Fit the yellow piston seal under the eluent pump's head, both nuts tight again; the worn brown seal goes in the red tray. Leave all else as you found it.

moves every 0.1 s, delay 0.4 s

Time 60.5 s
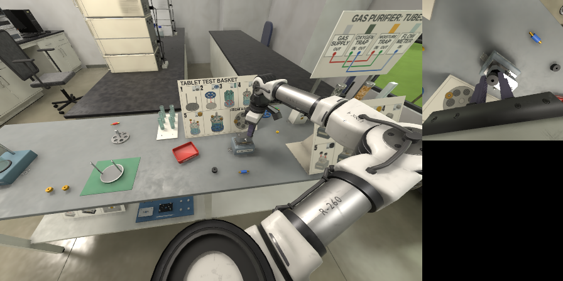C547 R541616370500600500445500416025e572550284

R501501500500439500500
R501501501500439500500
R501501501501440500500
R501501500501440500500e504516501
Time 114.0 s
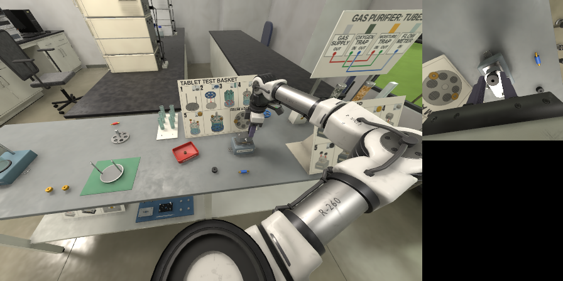C547 R541616370500600500498500400033e572552285

R500500500500441500500
R500500500500441500500e503514501
R500501500500441500500
R500500500500440500500
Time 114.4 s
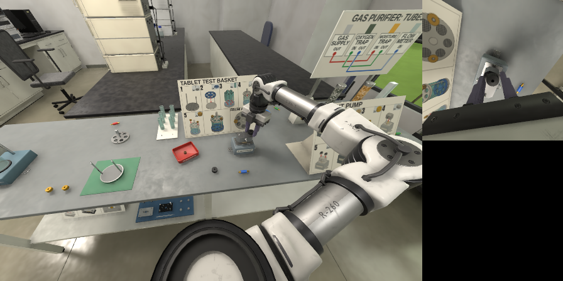C547 R541616370500600500574500433033e574557285

R500500500500440500500
R500500500500441500500
R500500500500441500500
R500500500500441500500
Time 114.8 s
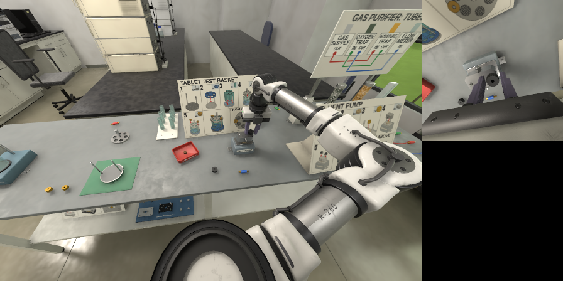C547 R541616370500600500599500513033e575562286

R500500500500441500500
R500500500500441501500
R500500500500441501500
R500501500500441500500
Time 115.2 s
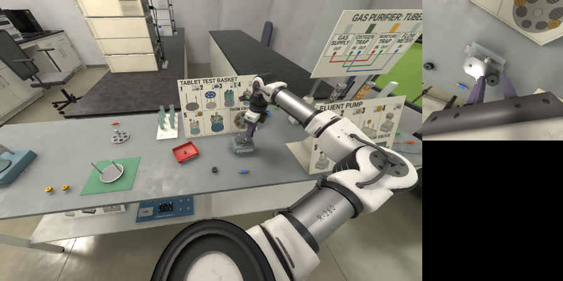C547 R541616370500600500555500584033e575566286

R500501500500441500500
R500500500500440500500
R501500500500440500500
R500500500501441500500
